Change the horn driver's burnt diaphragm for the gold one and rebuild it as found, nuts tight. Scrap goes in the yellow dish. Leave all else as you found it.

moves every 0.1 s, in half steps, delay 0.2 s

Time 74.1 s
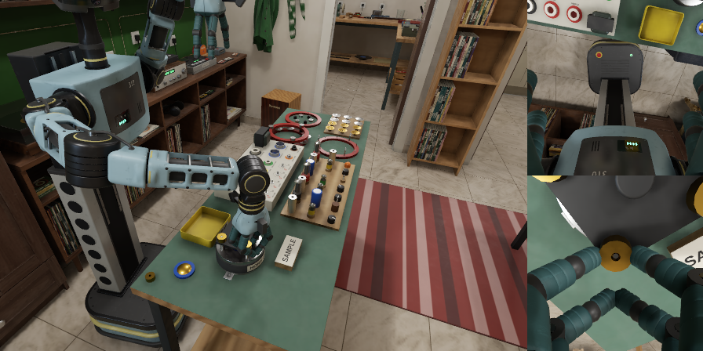C533 R497644384499600500580500560018t518484630i519517630m481505627r481495627e422574374 L467542464500600500482500402112t519566631i519434631m481434631r481566631e424520519

R509496518500380500500t500515494i500475489e514498516
R509496525500354500500i500476489m500487493r500513493
R505496526500346500500t500514495i500477490m500488494r500512494
R499496528500344500500m500489494r500511494
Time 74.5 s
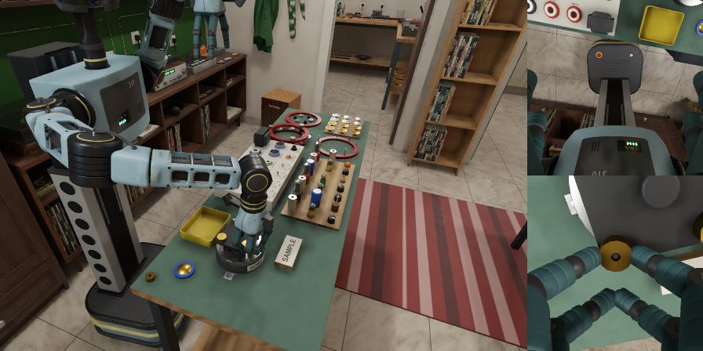C533 R498643386500600500539500592018t518484630i519517630m481505627r481494627e424574375 L467542464500600500482500402112t519566631i519434631m481434631r481566631e424520519

R493496528500342500500t500507498i500488496m500494497r500506497
R488496525500342500500t500500499i500499500m500499500r500501500
R489498517500394500500t500498500i500502500m500502500r500498500
R497498503500490500500t500497500i500504500m500504500r500496500
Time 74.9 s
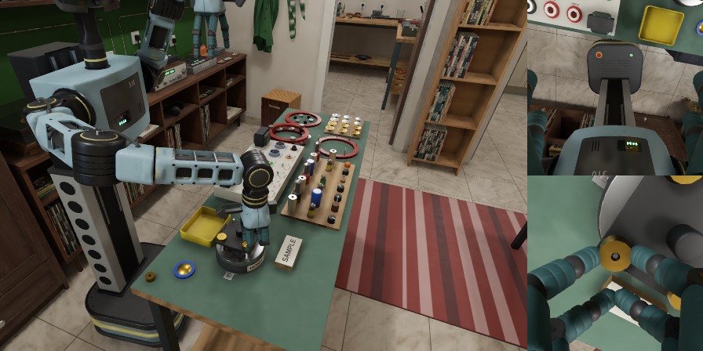C533 R498643391500600500454500589020t518482630i519518631m481506627r481494627e424575376 L467542464500600500482500402112t519566631i519434631m481434631r481566631e424520519

R503498490500580500500t500496500i500504500m500504500r500496500
R507498483500634500500
R503498478500652500500t500499500i500501500m500509502r500491502
R498498477500658500500t500500501m500510503r500490503
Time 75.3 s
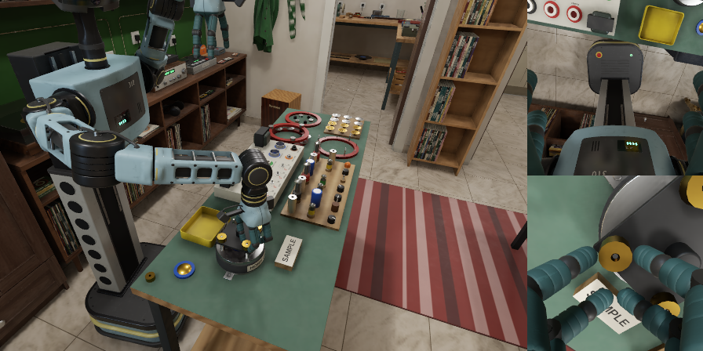C533 R498643390500600500468500595028t518478630i519522631m481510628r481490628e424575376 L467542464500600500482500402112t519566631i519434631m481434631r481566631e424520519

R492498477500658500500t500503501i500495500m500504503r500496503e497490497
R486498479499658498500t500504501r500500502
R486498484499630498500t500505500i500495500
R488498491500584500500t500501500i500499500r500501500
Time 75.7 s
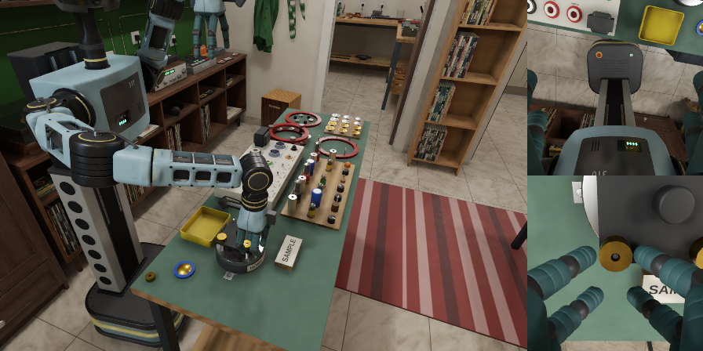C533 R498643386500600500553500585023t518480631i519520631m481517631r481483631e423574375 L467542464500600500482500402112t519566631i519434631m481434631r481566631e424520519

Rt500508496i500486495m500488495r500511495
Rt500515493i500475489m500478489r500522489
R499498503t500516493i500473487m500477488r500523488
Rt500516494m500485492r500516492
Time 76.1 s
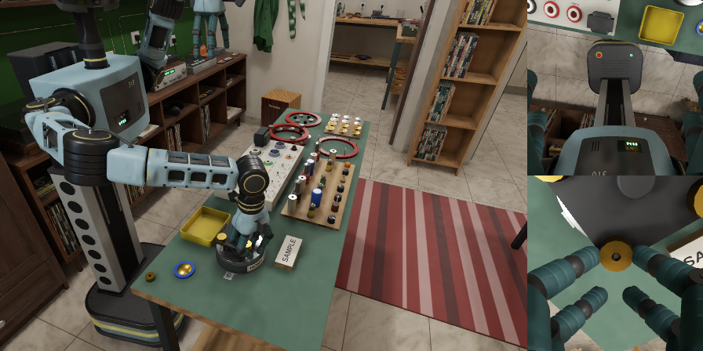C533 R497643384500600501580500560019t518483630i519518631m481507627r481493627e422573374 L467542464500600500482500402112t519566631i519434631m481434631r481566631e424520519

R499496503500492500500t500515494i500475488m500487493r500513493
R505496509500450500500i500475489m500487494r500512494
R509496514500402500500i500476489m500488494
R510496522500364500500t500514495r500511495
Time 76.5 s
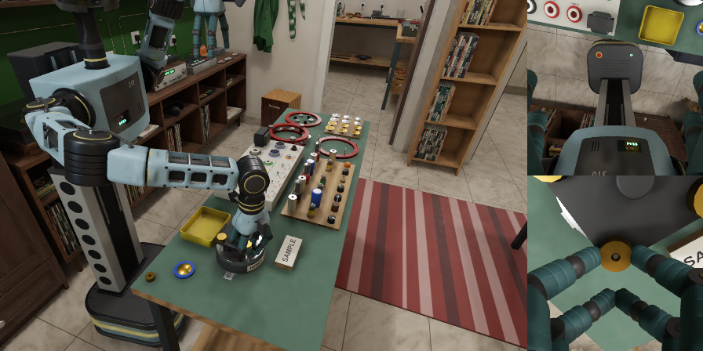C533 R497643385500600501576500564018t518484630i519518631m481505627r481494627e422574374 L467542464500600500482500402112t519566631i519434631m481434631r481566631e424520519

R507496525499348498500i500478490m500489494
R501496527499344498500t500513495m500489495r500511495
R495496527500342500500t500510496i500483493m500492496r500508496
R490496527498342501500t500503499i500494498m500497499r500503499
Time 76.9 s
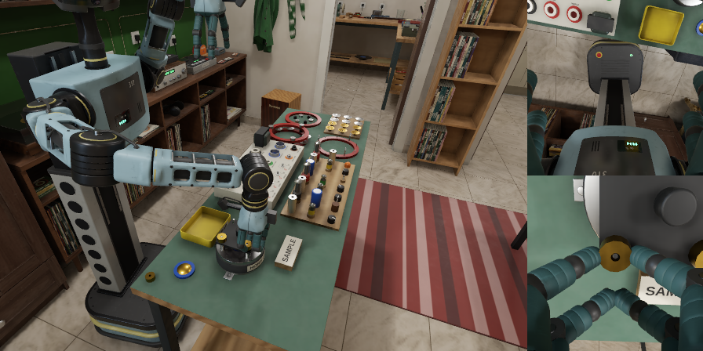C533 R499643388500600500507500600018t518483630i519517631m481505627r481494627e424575375 L467542464500600500482500402112t519566631i519434631m481434631r481566631e424520519

R487496524498358501500t500499500i500501500m500501500r500499500
R493496511500442500500t500497500i500503500m500503500r500497500
R501498497500538500500t500496500i500505500m500505500r500495500e507498508
R507498485500614500500
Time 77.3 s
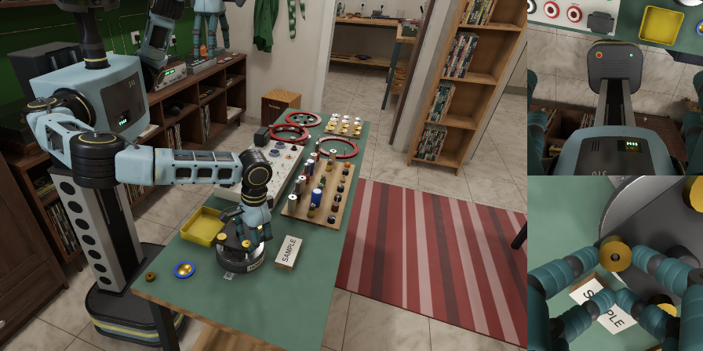C533 R497643391500600500436500577023t518481631i519519631m481507628r481492628e423575375 L467542464500600500482500402112t519566631i519434631m481434631r481566631e424520519

R505498479500646500500i500501500m500508501r500492501
R500498477500654500500i500501500m500509502r500491502
R494498477500656500500t500504500i500496500m500504503r500496503
R490498478499658498500t500504501
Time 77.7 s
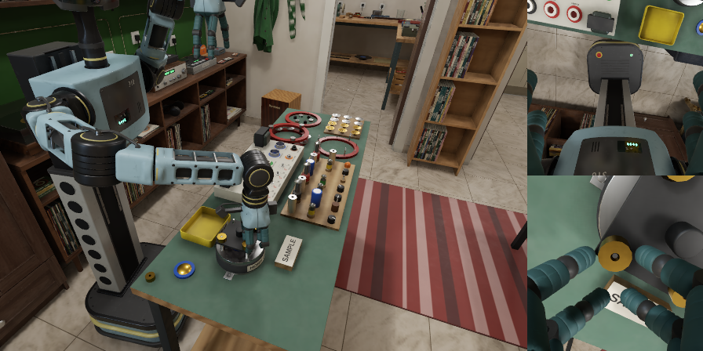C533 R499643388499600500501500600028t518478630i519523631m481515628r481485628e424575376 L467542464500600500482500402112t519566631i519434631m481434631r481566631e424519519

R487498481499650498500i500496501e490492491
R488498489500608500500t500504500i500496500r500501501e494488496
R490498495500560500500t500505498i500492498m500494498r500506498e499494498
Rt500515494i500478490m500479491r500521491
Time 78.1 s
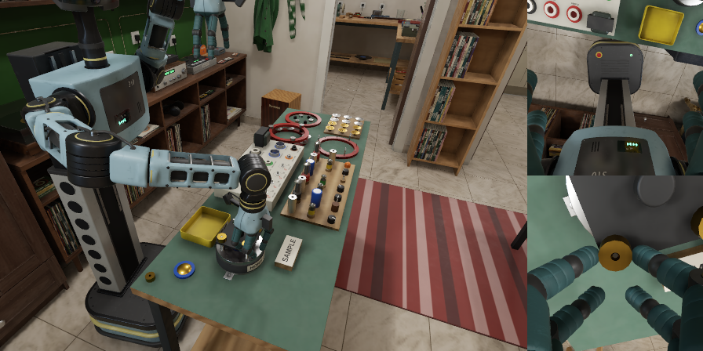C533 R497643385500600500574500567022t518481631i519520632m481516631r481484631e422574374 L467542464500600500482500402112t519566631i519434631m481434631r481566631e424520519

Rt500521489i500468482m500470483r500529483
Rt500516493i500474487m500482490r500518490
R499496503t500509497i500484494m500495498r500505498
R502496506500474500500t500504499i500492497m500502501r500498501
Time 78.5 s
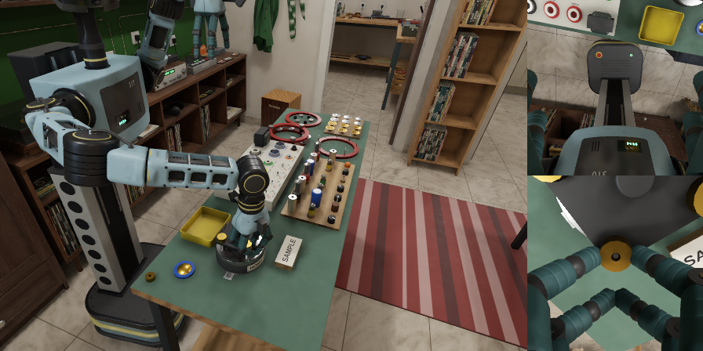C533 R497643384500600500580500560018t518484630i519517630m481505627r481495627e422573374 L467542464500600500482500402112t519566631i519434631m481434631r481566631e424520519

R507496513500426500500m500502501r500498501
R509496518500382500500i500492497
R509498525500354500500i500491497
R505498526500346500500t500507498i500489496m500498499r500502499
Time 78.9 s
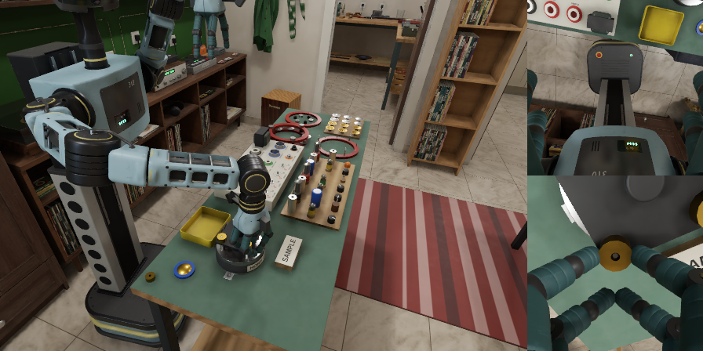C533 R498643386500600500558500581020t518482631i519518631m481507628r481492628e423574375 L467542464500600500482500402112t519566631i519434631m481434631r481566631e424520519

R499496528500342500500t500508497i500487495m500496498r500504498
R493496528500342500500t500504499i500493498m500498499r500502499
R488498525498342501500t500499500i500501500m500501500r500499500
R489498517498396501500t500498500i500503500m500503501r500497501
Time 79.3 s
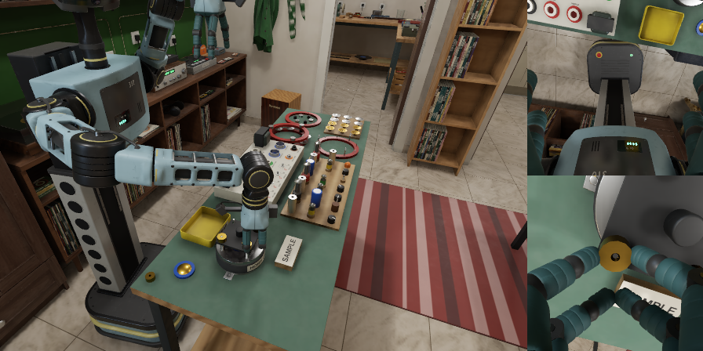C533 R499643390500600500474499597020t518483631i519518631m481507627r481493627e424575376 L467542464500600500482500402112t519566631i519434631m481434631r481566631e424520519

R497498503500490500500t500496500i500504500m500505501r500495501e504496505
R503498490500580500500t500496500i500504500m500505501r500495501
R507498483500634500500i500502500
R503498480500652500500t500499500m500508501r500492501
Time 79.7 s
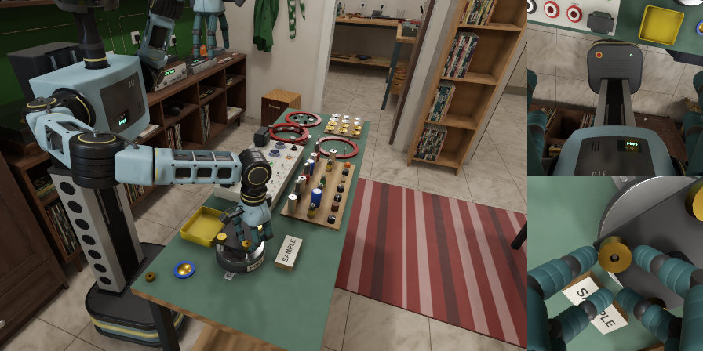C533 R498643391500600500450500586028t518478631i519522631m481511628r481489628e424575376 L467542464500600500482500402112t519566631i519434631m481434631r481566631e424520519

R498498477499656498500m500509502r500491502
R492498477499658498500t500504500i500496500m500502502r500498502
R486498477500658500500
R486498484500632500500t500504500i500496500
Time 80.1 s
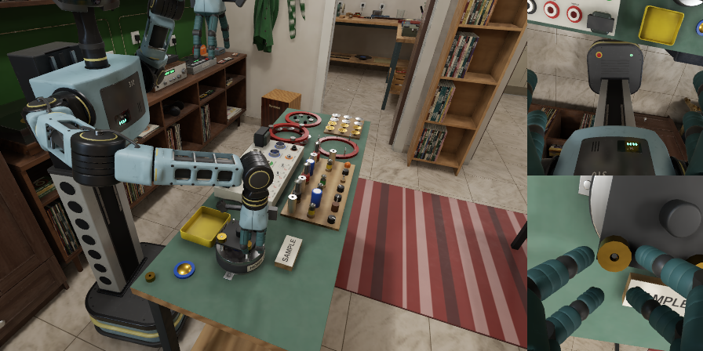C533 R498643387500600500533500594028t518478631i519522631m481518630r481481630e423574375 L467542464500600500482500402112t519566631i519434631m481434631r481566631e424520519

R490498491500584500500t500504500i500496500
R495498498t500504499i500492498m500493498r500507498
Rt500514494i500477490m500479490r500521490
Rt500522489i500466481m500469481r500531481
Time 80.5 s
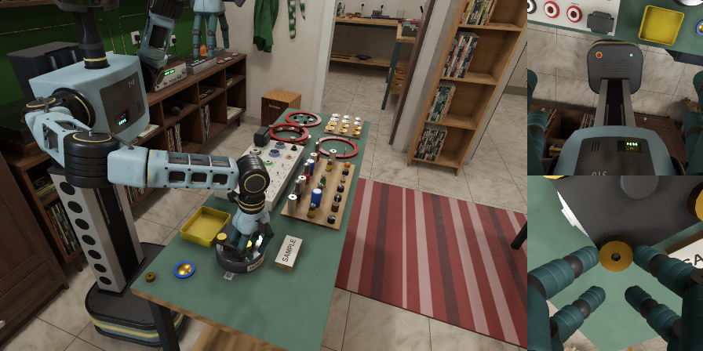C533 R497643384500600500580500560022t518482631i519519631m481515630r481485630e422574374 L467542464500600500482500402112t519566631i519434631m481434631r481566631e424520519

Rt500520490i500469483m500477486r500523486
Rt500518492i500471485m500483490r500517490
Rt501515494i500475489m500487494r500513494
R498496505t501509498i500484495m500495499r500505499
R498496507t500507498i500488496m500498500r500502500
Rt500509498i500486495m500496499r500504499
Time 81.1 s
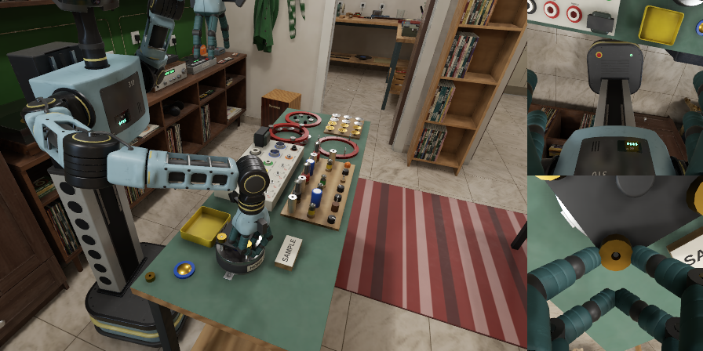C533 R497643384500600500580500560019t519483630i519518631m481506627r481494627e422574374 L467542464500600500482500402112t519566631i519434631m481434631r481566631e424520519

Rt500509497
Rt500510497i500485495m500495498r500505498
Rm500495497
hold
R498496505500492500500t500509497i500487495m500496498r500504498
R501496510500450500500
R506498517500402500500t500508497i500489496m500498499r500503499
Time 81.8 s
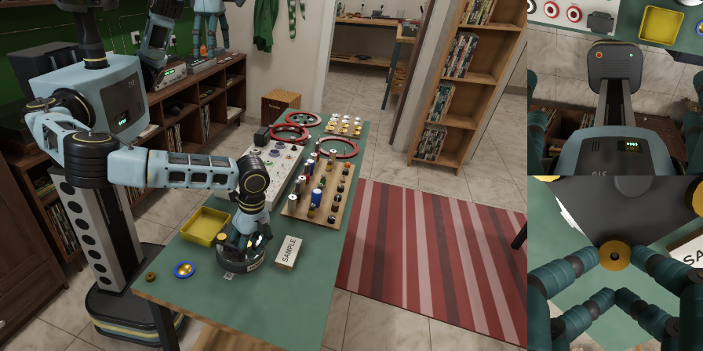C533 R497643385500600500580500560019t518482631i519518631m481506628r481493628e422574374 L467542464500600500482500402112t519566631i519434631m481434631r481566631e424520519

R509498525500364500500r500502499e517504517
R505498528500348500500e514500516
R502496529500344500500i500488495m500496498r500503498
R495496529500342500500t500507498i500490497m500497499
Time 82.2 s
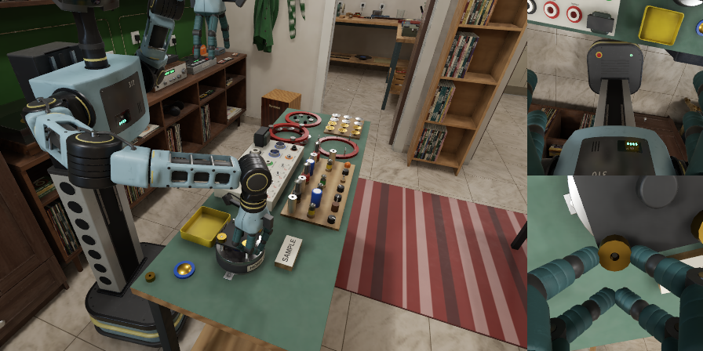C533 R498643387500600500540500592020t518482631i519518631m481507628r481493628e424574375 L467542464500600500482500402112t519566631i519434631m481434631r481566631e424520519

R489498529500342500500t500503499i500497499m500499499r500501499
R485498524500356500500t500499500i500501500m500501500r500499500
R491498512500440500500t500497500i500504500m500504500r500497501
R501498497500536500500t500495500i500505500m500505501r500495501
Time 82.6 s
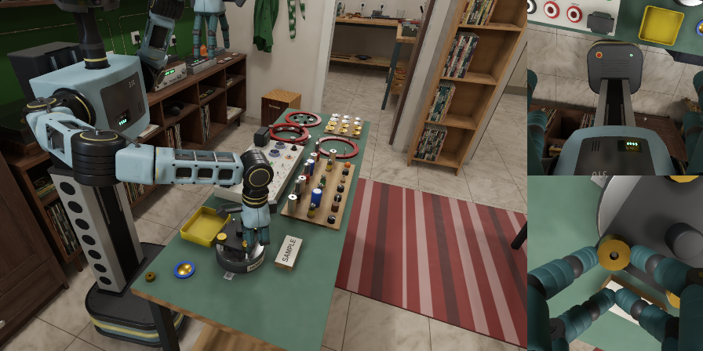C533 R498643391500600500454500589021t518481631i519518631m481507628r481493628e424575375 L467542464500600500482500402112t519566631i519434631m481434631r481566631e424520519

R507498485500614500500t500495500i500505500m500511502r500488502
R505498479500646500500t500497500i500503500m500511502r500488502
R500498477500656500500t500501500i500501500m500510502r500490502
R494498477500658500500t500505500i500495500m500500502r500501502e499494498
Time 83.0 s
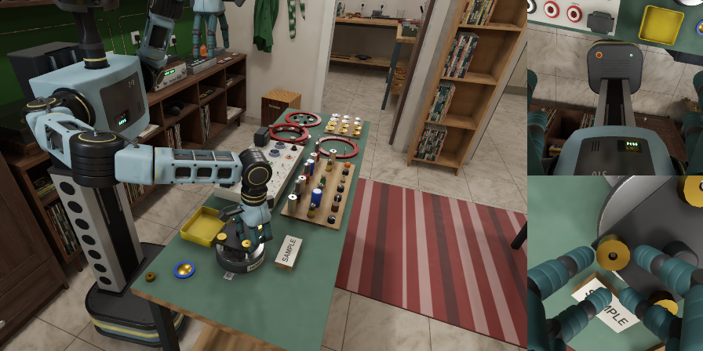C533 R498643390500600500468500595031t518475631i519523631m481514629r481485629e424575376 L467542464500600500482500402112t519566631i519434631m481434631r481566631e424520519

R490498478500658500500r500503501e494488496
R485498482500650500500t500505500i500495500r500504500e493490492
R487498488500608500500t500505500i500495500
R492498494500560500500t500503500i500496499m500496499r500504499
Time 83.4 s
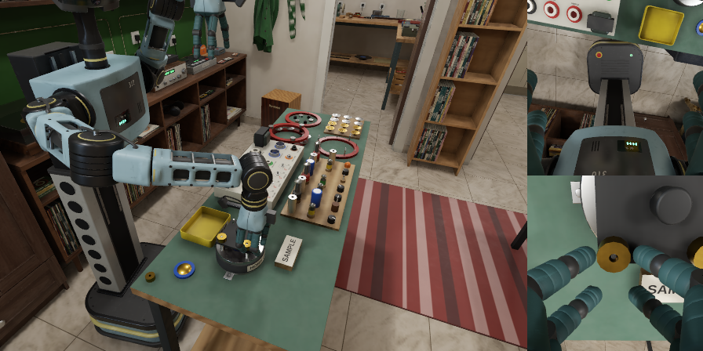C533 R498643386500600501553500585024t518480631i519519631m481517631r481483631e423574375 L467542464500600500482500402112t519566631i519434631m481434631r481566631e424520519

R496498499t501510496i500484494m500484493r500516494
Rt501517492i500474487m500474487r500525487
Rm500479489r500521489
Rt500515495i500477490m500487494r500513494
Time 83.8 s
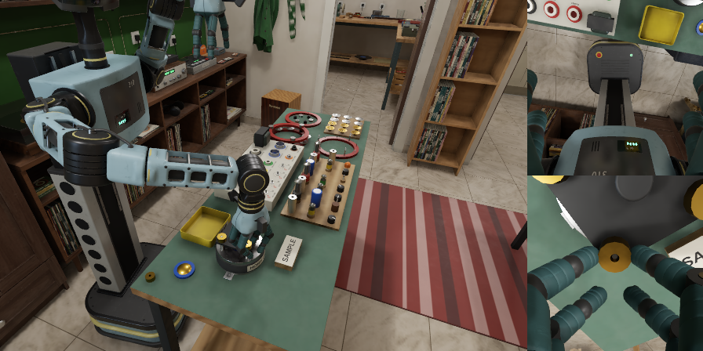C533 R497643385500600501580500560019t518482631i519517631m481508628r481492628e422573374 L467542464500600500482500402112t519566631i519434631m481434631r481566631e424520519

Rt500513495m500488494
R499496504500492500500i500479491m500489495r500511495
R505498509498450501500t500512495i500480491m500490495r500510495
R507498514498402501500t500512496i500481493m500491496r500509496
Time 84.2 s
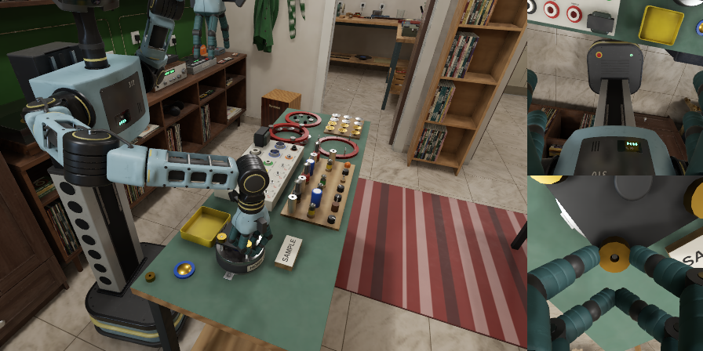C533 R497643385500600501580500560018t519483630i519517631m481505627r481494628e422573374 L467542464500600500482500402112t519566631i519434631m481434631r481566631e424520519

R510498522500366500500t499511496i500482493m500492496r500508496
R507498525500350500500i501483494m500492497
R503498527500344500500t499510497m500493497r500507497
R497498529500342500500t500508498i501488496m500495498r500505498
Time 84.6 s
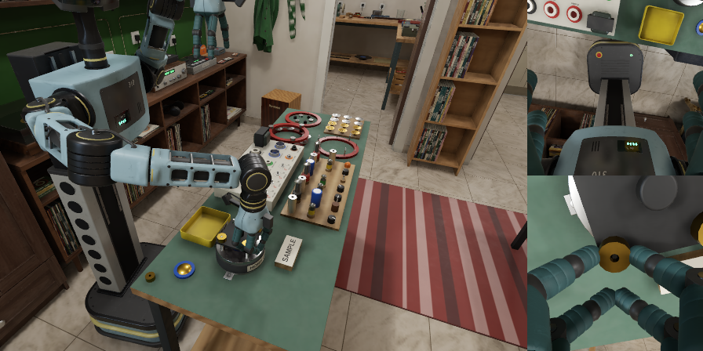C533 R498643387500600500540500592018t519482630i519517631m481506628r481494628e424574375 L467542464500600500482500402112t519566631i519434631m481434631r481566631e424520519

R493498528500342500500t500503499i500496499m500498499r500502499
R489498523500358500500t500499500i500501500m500501500r500499500
R493498511500440500500t500497500i500503500m500503500r500497500
R501498497500536500500t500495500i500505500m500505500r500495500e506498506
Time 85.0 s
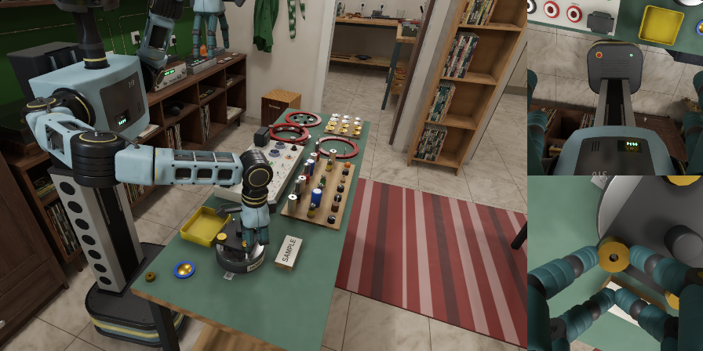C533 R498643391500600500454500589020t519481631i519517631m481506628r481493628e424575375 L467542464500600500482500402112t519566631i519434631m481434631r481566631e424520519

R505498485500614500500t500494500i500506500m500512502r500489502
R505498479500646500500t500498500i500504500m500512502r500488502
R500498477500656500500m500510502r500490502
R496498476500658500500t500505500i500495500m500499501r500500501
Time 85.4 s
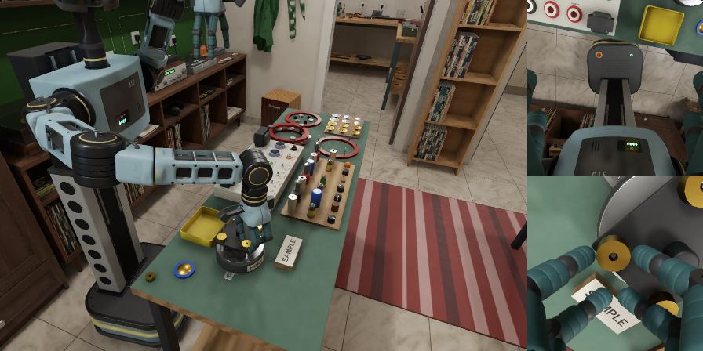C533 R498643390500600500468499595030t519476631i519522631m481514629r481486629e424575376 L467542464500600500482500402112t519566631i519434631m481434631r481566631e424520519

R490498478498658501500m500497501
R485498482498650501500t500505500i500495500e491490493
R488498489500608500500t500505500i500496500
R492498494499560498500t500505498i500491497m500492497r500507498
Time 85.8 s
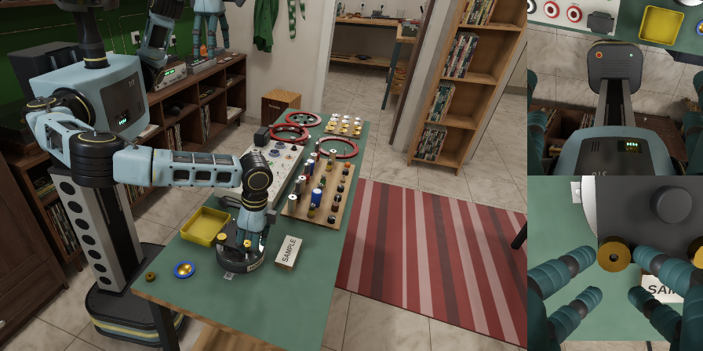C533 R498643386500600501553500585024t519480631i519519631m481517631r481483631e423574375 L467542464500600500482500402112t519566631i519434631m481434631r481566631e424520519

Rt500515493i500475488m500476488r500523489
Rt500523488i500464478m500466479r500533479
Rt500520491i500468482m500476486r500524486
R497496503500500500500i500469484m500481489r500519489
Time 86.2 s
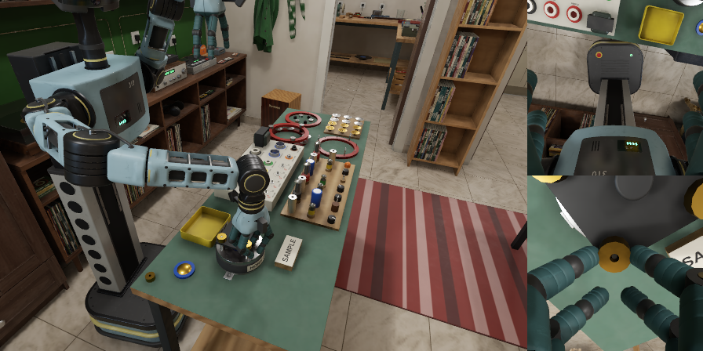C533 R497643385500600500580500560017t519483630i519516630m481505627r481494627e422573374 L467542464500600500482500402112t519566631i519434631m481434631r481566631e424520519

Rt500518492i500471485m500483490r500518490
Rt500517493i500472486m500484491r500517491
R502496506500474500500t500516494i500473487m500485492r500516492
R506496511500426500500i500474487m500486492r500515492
R509496518500382500500t500515494i500475488m500486492r500514492
R508496523498354501500t500515494i500476489m500487493r500513493
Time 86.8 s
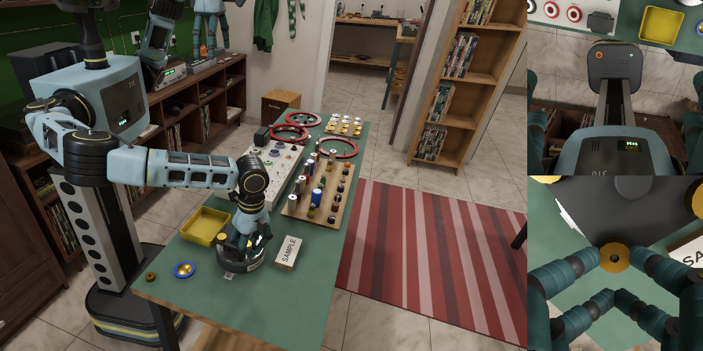C533 R497643385500600500576500565017t518483630i519516630m481505627r481494627e422574374 L467542464500600500482500402112t519566631i519434631m481434631r481566631e424520519

R505496526498346501500t500514495i500477490m500488494r500512494
R499496528500342500500i500478490m500489494
R493496528500342500500t500507498i500488496m500494497r500506497
R488496525500342500500t500500499i500500499m500499500r500500499
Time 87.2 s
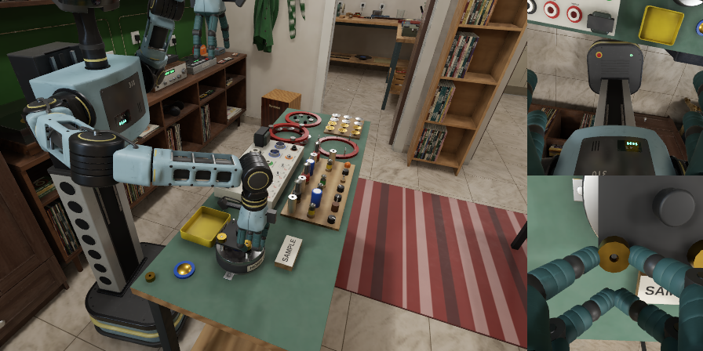C533 R499643388500600500508500600017t519483630i519516631m481505627r481494627e424575376 L467542464500600500482500402112t519566631i519434631m481434631r481566631e424520519

R491496518498396501500t500498500i500502500m500502500r500498500
R498496505500490500500t500496500i500504500m500504500r500496500e506494506
R506498492500580500500t500496500i500504500m500504500
R506498481500634500500i500503500r500497500
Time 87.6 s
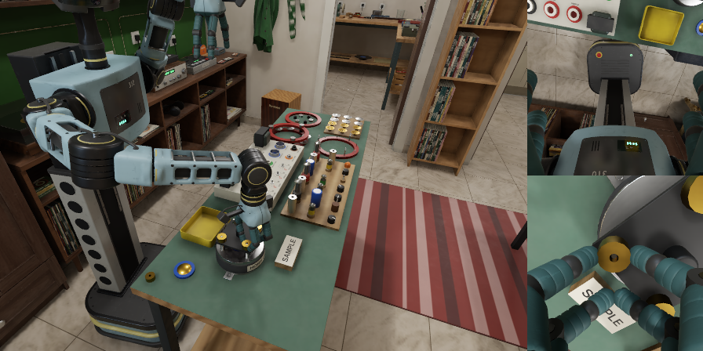C533 R497643392500600500437500577022t519480630i519518631m481507628r481492628e424575375 L467542464500600500482500402112t519566631i519434631m481434631r481566631e424520519

R503500478500652500500t500500501m500509502r500492502
R498498475500656500500i500501500m500511502r500490502
R492498477500658500500t500504500i500496500m500505503r500497503
R486498479500658500500t500505500r500500502
